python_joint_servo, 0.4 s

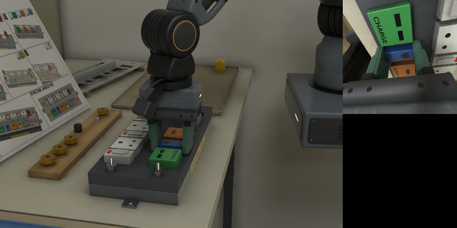R joints -45 42 86 0 52 -38, 428 373 57, 0 0 -100, 99 -12 0, 44. Torso joints 475. Base. Camera 345 1098 381, 11 -93 -35, -99 -11 -1
arm.servo_j([-0.790, 0.741, 1.498, 0.006, 0.904, -0.665])
arm.gripper.move(0.044)
torso.move(0.475)
base.move(0.000, 0.000, 0.000)

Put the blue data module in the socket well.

arm.gripper.move(0.056)
